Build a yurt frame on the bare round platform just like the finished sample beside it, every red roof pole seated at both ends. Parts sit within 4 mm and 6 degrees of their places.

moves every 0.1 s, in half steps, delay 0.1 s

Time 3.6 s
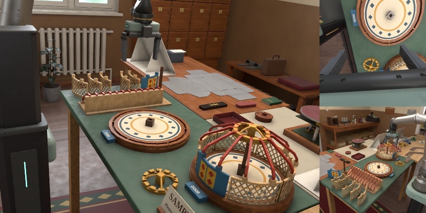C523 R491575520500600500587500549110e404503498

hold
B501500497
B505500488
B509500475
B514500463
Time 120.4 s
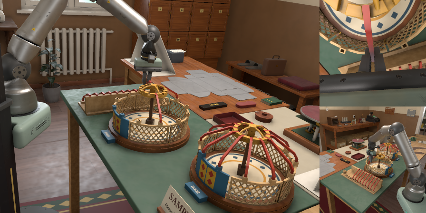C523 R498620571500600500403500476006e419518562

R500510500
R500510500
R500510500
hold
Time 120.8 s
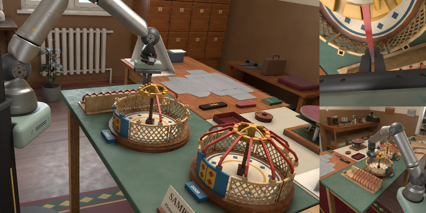C523 R498623571500600500403500476006e420519563

hold
R500500500500500500516
hold
hold
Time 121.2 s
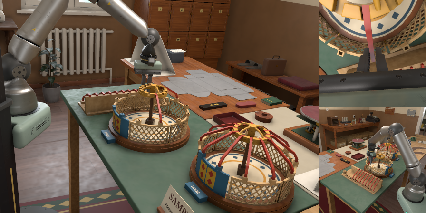C523 R498623571500600500403500476022e420519563

hold
R500498500
R500480500
R500456502
R492450528500498500500
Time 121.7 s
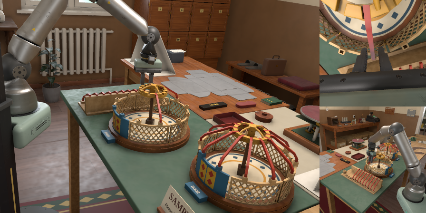C523 R498618571500600500403500476022e418518562

R482458561500494500500
R473490592500488500500
R468526608500482500500
R466550616500480500500
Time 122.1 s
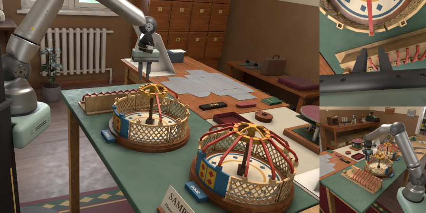C523 R492616589500600500406500467022e414518567

R466558616500480500500
R468568610500480500500
R471576600500482500500
R479584571502488500500e521542542
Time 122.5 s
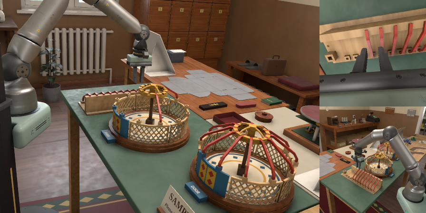C523 R486629611500600499411500455022e415523576

R489590535502494500500
R497574510
R498548502
R500522500
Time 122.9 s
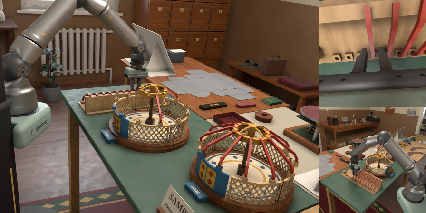C523 R484646619500600500413500451022e420533585

R500508500
hold
hold
R500500498500500500478
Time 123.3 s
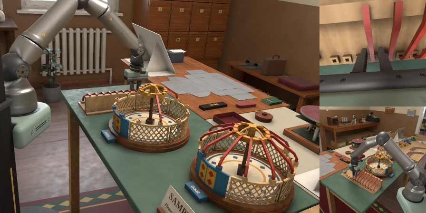C523 R484648619500600500413500451022e420534585

hold
hold
hold
R500498500
R500484500
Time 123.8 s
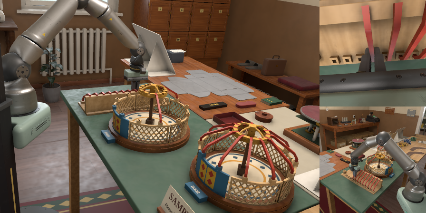C523 R484648618500600500413500451006e420533585

R500468500
R502440494500498500500
R503414482500492500500
R505404454500474500500
